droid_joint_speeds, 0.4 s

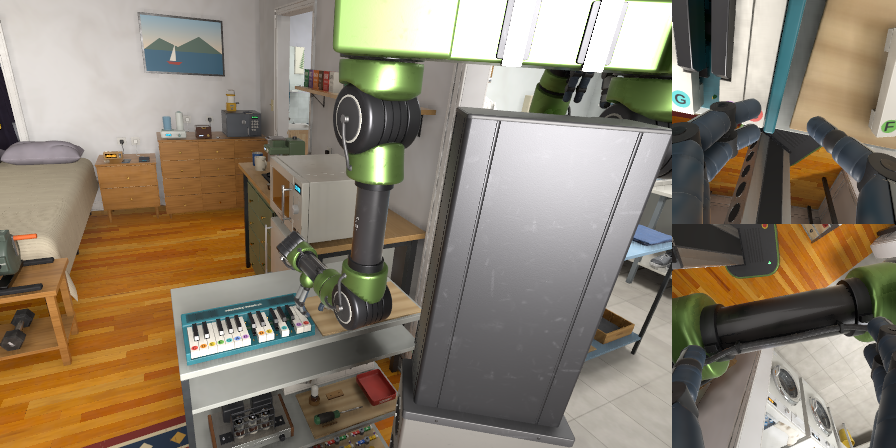R joints -5 77 128 -3 115 2, 275 -199 1612, 0 0 -100, 100 0 0, 126, tips 0 -75 146, 12 74 147, -12 74 147. L joints 39 -8 99 40 -92 94, 375 370 929, -5 -3 -100, 65 -76 -1, 37, tips 0 28 146, 12 -27 146, -12 -27 147. Torso joints 815. Base. Camera -619 191 1641, 92 12 -38, 15 -99 6

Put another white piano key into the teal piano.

[0.00, 0.00, 0.00, 0.00, 0.00, 0.00, 0.00, 0.000, 0.000, 0.000, 0.000, 0.000, 0.000, 0.000, 0.000, 0.000, -0.64, -0.04, 0.01, -0.15, 0.68, 0.69, 0.71, 0.000, 0.000, 0.000, 0.000, 0.000, 0.000, 0.000, 0.000, 0.000, 0.000, 0.000, 0.000, 0.000]
